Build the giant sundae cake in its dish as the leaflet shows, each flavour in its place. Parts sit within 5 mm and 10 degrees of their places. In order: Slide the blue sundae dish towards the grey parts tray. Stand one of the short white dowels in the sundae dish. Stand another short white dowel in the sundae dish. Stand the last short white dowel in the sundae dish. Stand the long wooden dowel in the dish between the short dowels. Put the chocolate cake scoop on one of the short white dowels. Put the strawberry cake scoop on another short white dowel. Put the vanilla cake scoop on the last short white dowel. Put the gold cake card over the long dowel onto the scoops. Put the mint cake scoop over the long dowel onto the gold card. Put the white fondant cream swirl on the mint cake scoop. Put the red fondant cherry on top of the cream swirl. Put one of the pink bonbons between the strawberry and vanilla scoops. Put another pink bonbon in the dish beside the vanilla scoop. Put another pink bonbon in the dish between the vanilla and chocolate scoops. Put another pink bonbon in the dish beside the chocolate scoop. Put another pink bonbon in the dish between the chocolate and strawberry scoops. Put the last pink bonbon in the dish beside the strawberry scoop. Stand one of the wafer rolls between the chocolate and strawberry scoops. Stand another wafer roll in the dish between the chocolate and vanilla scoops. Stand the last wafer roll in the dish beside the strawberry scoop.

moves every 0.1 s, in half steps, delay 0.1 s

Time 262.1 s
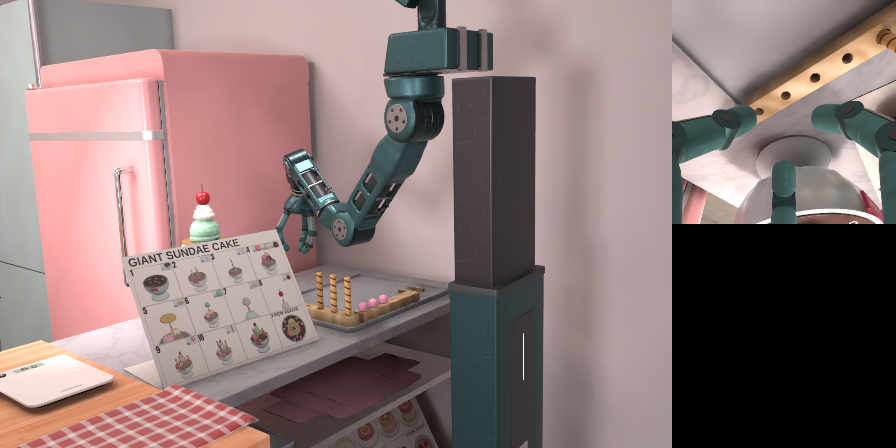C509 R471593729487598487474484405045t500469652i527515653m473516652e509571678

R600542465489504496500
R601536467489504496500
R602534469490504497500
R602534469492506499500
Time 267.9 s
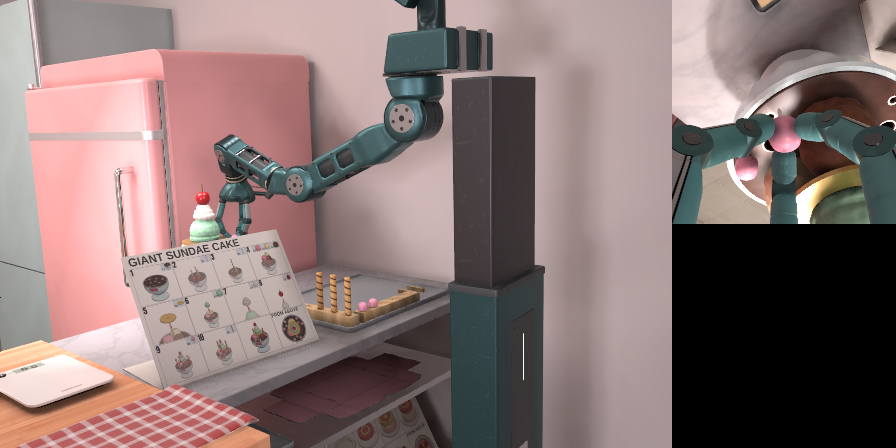C509 R425580725492598484476483404018t500484653i515509653m485509652e479540682

R487502503
Rt500506498i493495497m506497498
R500500500t500505498i494496497m505498498
Ri494496497
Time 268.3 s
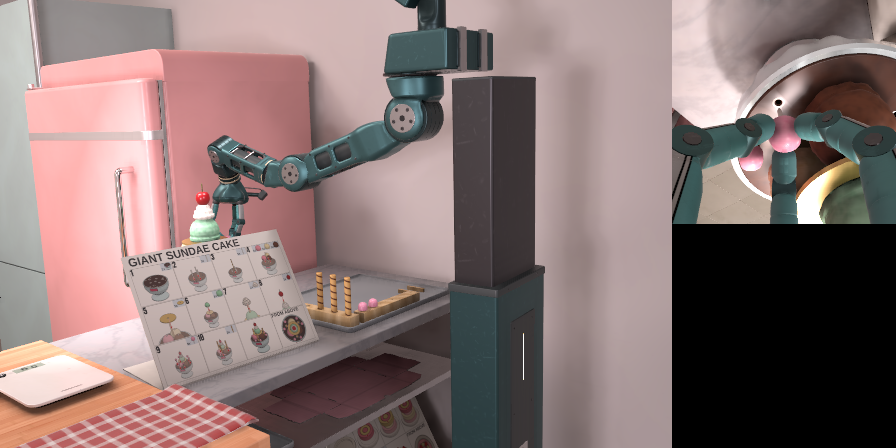C509 R422581726492598483478482404018t500484653i515509653m484509652e477535682

Ri494495497
R501504502498500501500i494495497
R501508502497500500500
R501510502497500500500
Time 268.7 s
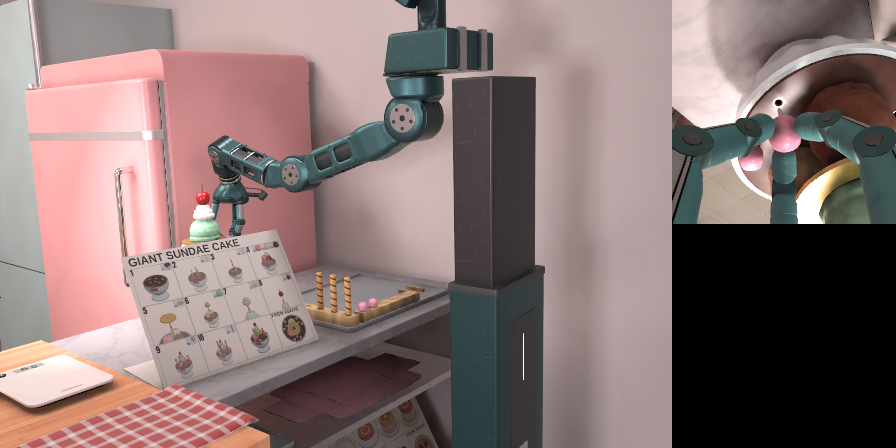C509 R422581726491598483478482404018t500484653i515509653m484509653e477535683

R501510502
R503512500
R500512500
R500510500
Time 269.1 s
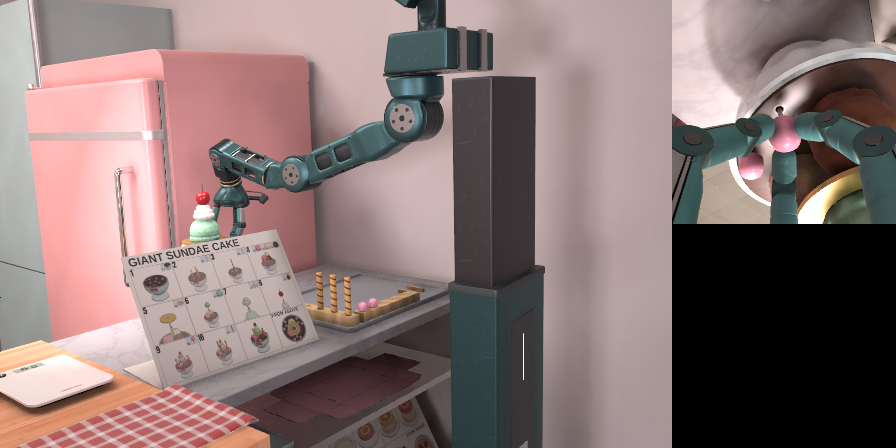C509 R422584726491598482478480404018t500484653i515509653m484509653e477535683

R500510500
R500512500
R500512500
R500512500
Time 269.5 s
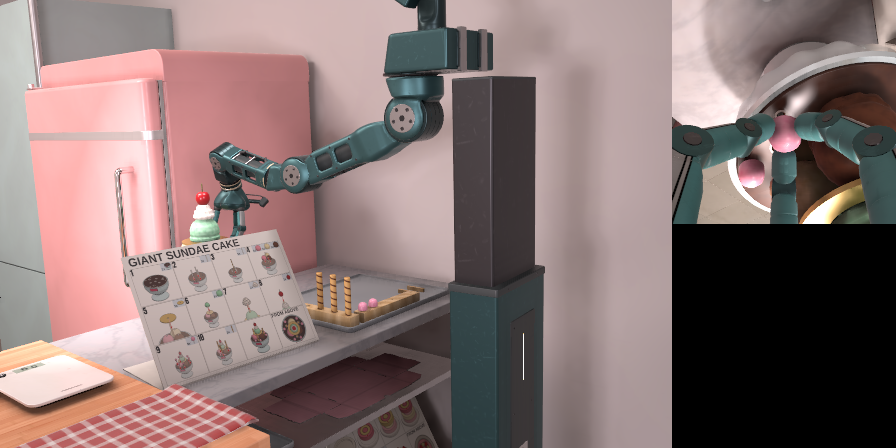C509 R422586726491598482478480404018t500484653i515509653m484509653e477536683

R500512500
R500512500
R500512500
R500512500
